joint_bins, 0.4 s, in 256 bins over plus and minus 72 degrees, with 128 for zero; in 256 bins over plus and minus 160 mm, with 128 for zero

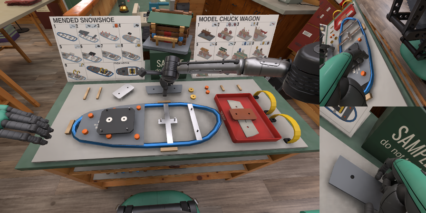R joints 97 27 -107 89 51 -61 79, 600 -56 842, 0 -1 -100, 100 -3 0, 31, tips 16 15 108, 16 79 109, 6 44 71, -10 40 63, -21 39 57. L joints -19 59 45 121 110 -105 -67, 296 361 958, 0 0 -100, -1 100 0, 96, tips 15 28 113, 21 -122 114, 4 -123 115, -13 -123 111, -29 -118 91. Torso joints 232. Base. Head -3 43. Camera 141 -5 1277, 63 -4 -78, -6 -100 1

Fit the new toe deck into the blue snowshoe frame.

131 130 131 131 132 124 125 44 128 130 128 128 126 127 128 128 126 128 128 128 128 129 127 128 128 128 128 128 128 128 255 128 128 128 128 128 128 128 128 128 128 128 128 128 128 128 128 128 128 128 128 128
